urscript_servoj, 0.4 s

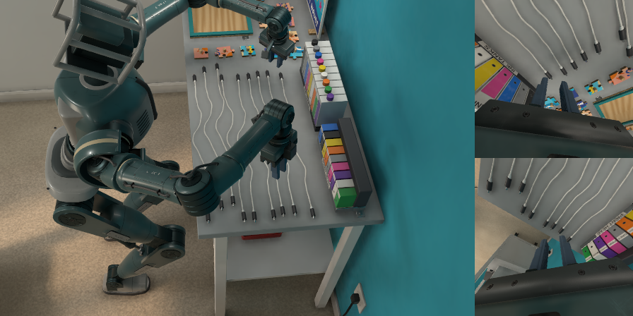R joints 122 39 -113 92 -75 93 -90, 497 -231 162, 7 -16 -98, 67 74 -7, 23. L joints 104 35 -98 76 91 -96 82, 564 249 110, 7 16 -98, -69 72 7, 25. Torso joints 262. Base. Camera 260 -1014 1348, 9 57 -81, 99 -11 3
servoj([2.1365, 0.6740, -1.9639, 1.6073, -1.3027, 1.6165, -1.5710]) # right
rq_move(202) # right
servoj([1.8067, 0.6160, -1.7073, 1.3202, 1.5885, -1.6721, 1.4352]) # left
rq_move(198) # left
set_torso([0.262])
set_base([0.000, 0.000, 0.0000])

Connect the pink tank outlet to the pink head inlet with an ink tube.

servoj([2.0129, 0.5325, -2.0416, 1.2928, -1.3888, 1.5805, -1.3267]) # right
rq_move(207) # right
servoj([1.7671, 0.5172, -1.7447, 1.1622, 1.5078, -1.6879, 1.8054]) # left
rq_move(207) # left
set_base([0.000, 0.000, 0.0001])
